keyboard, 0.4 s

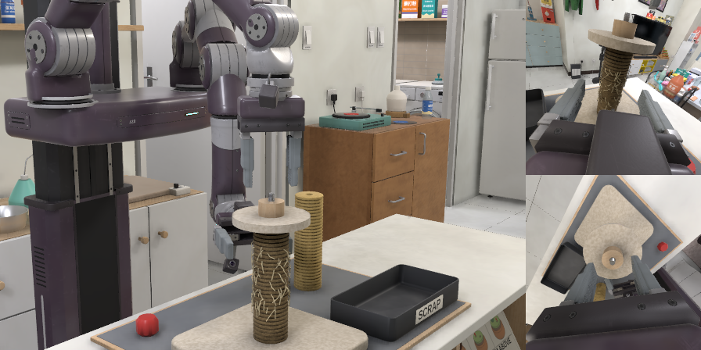R 12 216 1015, 0 100 0, -99 0 -15, 58. L -6 350 1091, 27 5 -96, -96 -1 -27, 90. Base. Camera 508, 0 20 98, 100 0 0

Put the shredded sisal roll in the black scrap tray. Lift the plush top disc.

L> a1 f4 s5 k1
